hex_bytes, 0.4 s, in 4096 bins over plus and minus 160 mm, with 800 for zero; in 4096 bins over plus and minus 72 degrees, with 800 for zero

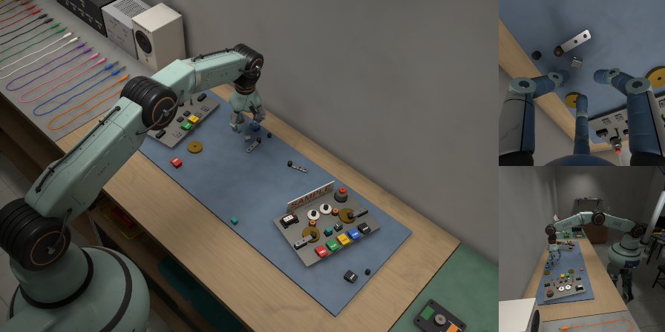R 4 1154 1122, -1 100 2, -99 -1 11, 38, tips 0 -27 147, 23 13 146, -23 13 146. Base. Camera 2085, 1 77 64, 100 -2 0

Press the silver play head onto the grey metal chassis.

83077F8CA80F8116C3BCD800800800800800800800800800800800800
